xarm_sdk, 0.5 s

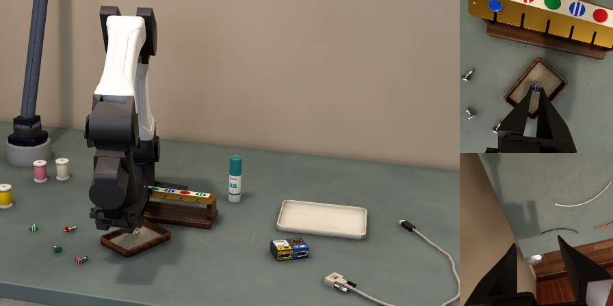R 397 -294 121, 4 5 -100, -2 100 5, 75. L 298 386 39, -27 1 -96, -5 100 2, 16. Camera 1477 875 661, -90 -24 -36, -27 96 3
right.set_servo_cartesian([396.9, -294.3, 121.5, 177.3, 2.4, -179.0])
right.set_gripper_position(850)
left.set_servo_cartesian([297.8, 386.3, 39.1, 178.9, -15.5, -177.1])
left.set_gripper_position(176)

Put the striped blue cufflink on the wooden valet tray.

left.set_servo_cartesian([312.7, 388.0, 21.9, 179.1, -15.6, -177.2])
left.set_gripper_position(171)
